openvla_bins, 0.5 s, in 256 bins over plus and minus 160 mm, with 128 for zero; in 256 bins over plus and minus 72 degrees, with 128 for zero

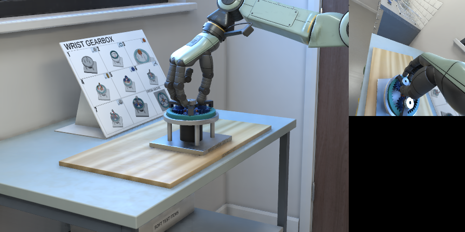R 43 -46 1470, 0 97 24, -92 9 -38, 29, tips 19 32 149, 31 80 150, 8 81 150, -13 49 79. Camera 451, -2 -97 -24

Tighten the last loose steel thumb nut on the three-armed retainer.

127 128 128 127 51 109 66 128 128 128 128 128 128 128 128 128 128 128 128
